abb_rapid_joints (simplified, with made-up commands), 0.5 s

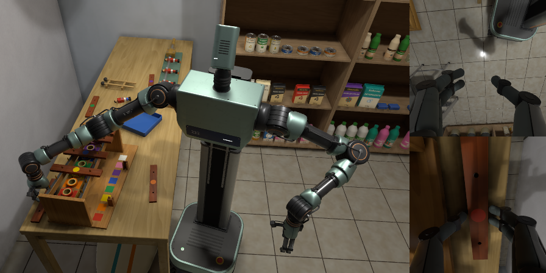R joints 23 53 40 48 -80 37, 405 -700 20, 0 0 -100, 27 -96 0, 39, tips 0 -29 146, 12 28 147, -12 28 147. L joints -29 73 128 59 -76 45, 309 381 76, 0 0 -100, -99 -14 0, 48, tips 0 33 145, 12 -32 146, -12 -31 147. Torso joints 766. Base. Camera 1070 201 1260, -72 -18 -67, -29 96 5
T_ROB_R: MoveAbsJ [23.2,52.7,40.4,47.9,-80.0,36.7], v10, fine, tool0;
T_ROB_R: g_MoveTo 39.3;
T_ROB_R: Set_thumb [0.0,-28.6,145.8];
T_ROB_R: Set_index [11.5,27.9,146.7];
T_ROB_R: Set_middle [-11.5,27.8,146.8];
T_ROB_L: MoveAbsJ [-29.5,73.1,127.9,58.9,-76.4,45.0], v10, fine, tool0;
T_ROB_L: g_MoveTo 47.6;
T_ROB_L: Set_thumb [0.0,33.1,145.2];
T_ROB_L: Set_index [11.5,-31.7,146.3];
T_ROB_L: Set_middle [-11.5,-31.5,146.8];
Set_torso [765.8];
Set_base [0.0,0.0,0.0];

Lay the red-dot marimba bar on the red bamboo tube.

T_ROB_R: MoveAbsJ [23.9,52.2,39.0,47.2,-79.4,36.0], v20, fine, tool0;
T_ROB_R: g_MoveTo 16.0;
T_ROB_R: Set_thumb [0.0,-9.3,140.0];
T_ROB_R: Set_index [11.5,14.0,143.0];
T_ROB_R: Set_middle [-11.5,13.9,143.0];
T_ROB_L: MoveAbsJ [-29.4,73.0,127.9,58.8,-76.5,44.9], v10, fine, tool0;
T_ROB_L: g_MoveTo 48.0;
T_ROB_L: Set_thumb [0.0,33.4,145.2];
T_ROB_L: Set_index [11.5,-31.9,146.3];
T_ROB_L: Set_middle [-11.5,-31.7,146.8];
Set_base [0.1,0.1,0.0];
